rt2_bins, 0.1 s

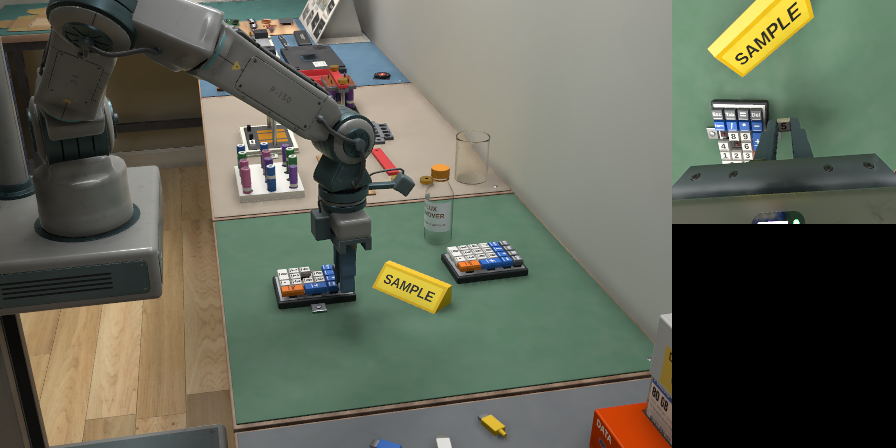R 438 -227 54, 0 0 -100, 10 -99 0, 16. Base. Camera 249 -1245 652, 15 88 -44, 98 -18 -2

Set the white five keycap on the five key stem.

0 119 143 128 128 129 121 230 128 128 128
